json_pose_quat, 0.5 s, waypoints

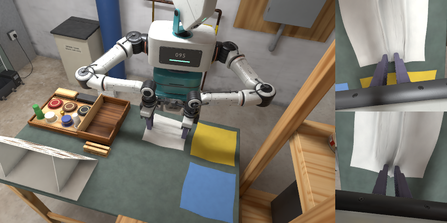R 337 -116 14, 1 3 -100, 98 -18 0, 16. L 371 69 14, -1 -4 -100, -98 17 0, 17. Base. Camera 1053 -19 898, -69 -1 -73, -9 99 7
{"right": {"position": [0.337, -0.116, 0.014], "rotation": [0.009, -0.769, -0.639, -0.013], "gripper": 0.016}, "left": {"position": [0.371, 0.069, 0.014], "rotation": [0.015, 0.643, -0.766, 0.011], "gripper": 0.017}, "base": [0.000, 0.000, 0.000]}

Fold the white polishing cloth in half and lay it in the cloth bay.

{"right": {"position": [0.336, -0.116, 0.012], "rotation": [0.014, -0.769, -0.639, -0.011], "gripper": 0.008}, "left": {"position": [0.370, 0.071, 0.011], "rotation": [0.012, 0.640, -0.768, 0.010], "gripper": 0.009}}
